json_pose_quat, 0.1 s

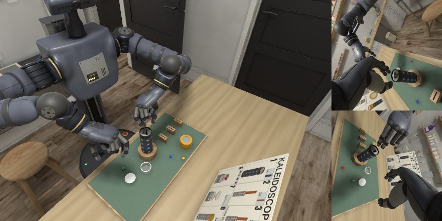R 519 -224 201, 28 -19 -94, 56 83 0, 61, tips 15 9 124, 24 85 126, 7 85 126, -10 40 66, -21 39 60. L 509 -46 202, 30 -21 -93, 40 91 -8, 23, tips 15 -28 125, 23 -66 126, 7 -65 126, -10 -41 66, -21 -39 60. Camera 869 -360 730, -47 54 -70, 75 66 1
{"right": {"position": [0.519, -0.224, 0.201], "rotation": [0.164, 0.287, 0.942, -0.049], "gripper": 0.061, "thumb": [0.015, 0.009, 0.124], "index": [0.024, 0.085, 0.126], "middle": [0.007, 0.085, 0.126], "ring": [-0.010, 0.040, 0.066], "little": [-0.021, 0.039, 0.060]}, "left": {"position": [0.509, -0.046, 0.202], "rotation": [0.173, 0.192, 0.963, -0.075], "gripper": 0.023, "thumb": [0.015, -0.028, 0.125], "index": [0.023, -0.066, 0.126], "middle": [0.007, -0.065, 0.126], "ring": [-0.010, -0.041, 0.066], "little": [-0.021, -0.039, 0.060]}}

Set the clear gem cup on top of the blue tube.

{"right": {"position": [0.533, -0.193, 0.168], "rotation": [0.134, 0.310, 0.940, -0.043], "gripper": 0.062, "thumb": [0.015, 0.008, 0.125]}, "left": {"position": [0.506, -0.014, 0.221], "rotation": [0.178, 0.127, 0.974, -0.054], "thumb": [0.015, -0.027, 0.125], "middle": [0.007, -0.066, 0.126], "ring": [-0.010, -0.040, 0.066], "little": [-0.021, -0.039, 0.059]}}
